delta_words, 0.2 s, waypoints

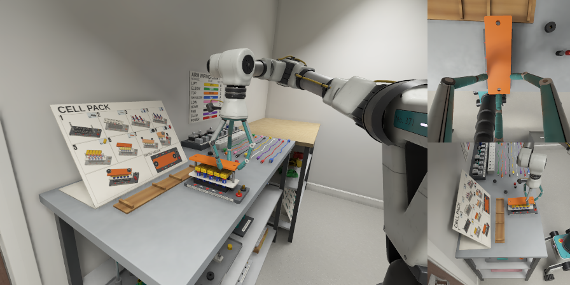R 62 223 560, 0 100 2, 86 -1 51, 55, tips 0 -35 199, 31 18 199, -26 15 199. Base. Camera 325, 1 27 96, 100 -5 0

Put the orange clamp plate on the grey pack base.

R right 1 down 6 away 1 tipaway 0 close 15t500513497i482488496m514493496 B500500500
